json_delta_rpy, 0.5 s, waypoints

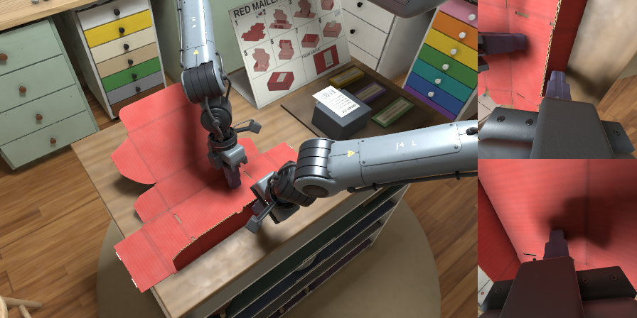R 464 31 15, -2 30 -95, 6 -95 -30, 0. L 478 149 63, 3 -43 -90, -6 90 -43, 0. Base. Camera 780 481 787, -37 -51 -78, -81 59 0

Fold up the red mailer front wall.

{"right": {"position": {"x": -3.9, "y": -2.2, "z": 36.6}, "rotation": {"roll": 0.1, "pitch": 0.2, "yaw": 0.2}, "grip": 0.01}, "left": {"position": {"x": -24.4, "y": 62.9, "z": 4.3}, "rotation": {"roll": -2.2, "pitch": 1.7, "yaw": 2.8}, "grip": 0.43}, "base": {"forward": -0.5, "left": 0.2, "turn_left": 0.0}}
